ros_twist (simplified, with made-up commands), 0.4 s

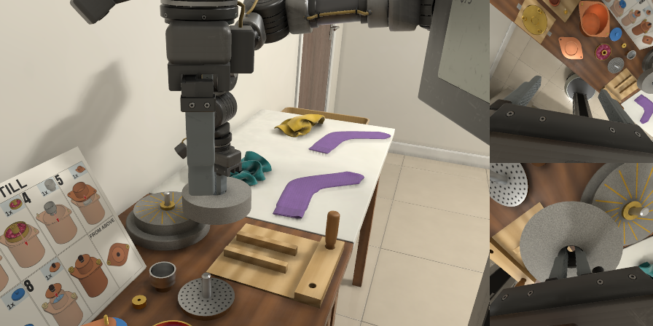R 543 -232 130, -1 1 -100, 71 -71 -1, 16. L 564 293 462, 0 0 -100, 0 -100 0, 110. Base. Camera 557 681 626, -8 -91 -41, -100 7 2

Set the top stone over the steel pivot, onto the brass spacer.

right_twist: {linear: {x: 0.174, y: -0.102, z: 0.036}, angular: {x: 0.00, y: 0.00, z: -0.68}}
right_gripper: {position: 0.030}
left_twist: {linear: {x: 0.000, y: 0.000, z: 0.000}, angular: {x: 0.00, y: 0.00, z: 0.00}}
left_gripper: {position: 0.110}
cmd_vel: {linear: {x: 0.000, y: 0.000}, angular: {z: 0.000}}
